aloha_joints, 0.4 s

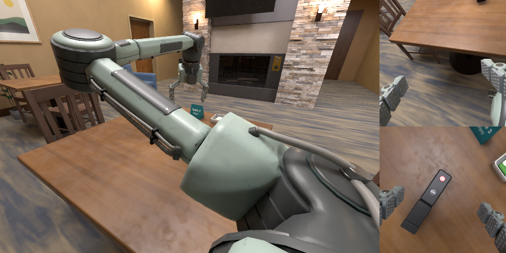R joints 109 1 83 91 87 80 -46, 463 -652 175, 25 -29 -92, -75 -66 0, 116. L joints 69 46 -31 137 -92 83 20, 425 36 242, 41 -68 -61, -88 -46 -8, 116. Torso joints 234. Camera 115 -79 376, 46 -78 -43, -86 -51 0
[1.209, 0.802, -0.542, 2.397, -1.600, 1.452, 0.348, 1.00, 1.901, 0.023, 1.443, 1.584, 1.520, 1.402, -0.806, 1.00, 0.234]

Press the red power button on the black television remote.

done
